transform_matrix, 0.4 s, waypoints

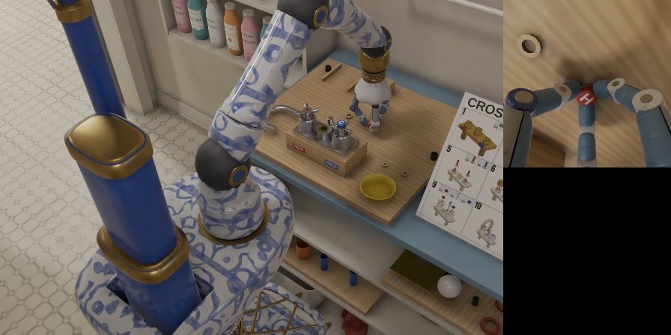R 543 -52 776, 0 0 -100, 23 -97 0, 16, tips 0 -16 146, 14 8 147, -14 8 146. Base. Camera -485 -652 1799, 49 52 -70, 65 -76 -10
matrix: 0.974 0.226 0.001 0.543 0.226 -0.974 -0.004 -0.052 0.000 0.004 -1.000 0.776; gripper: 0.016; thumb: 0.000 -0.016 0.146; index: 0.014 0.008 0.147; middle: -0.014 0.008 0.146
base: 0.000 0.000 0.000

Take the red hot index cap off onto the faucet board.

matrix: 0.973 0.231 0.004 0.543 0.231 -0.973 0.001 -0.052 0.004 0.000 -1.000 0.776; gripper: 0.022; thumb: 0.000 -0.019 0.146; index: 0.017 0.009 0.147; middle: -0.017 0.009 0.146
base: 0.000 0.000 -0.001
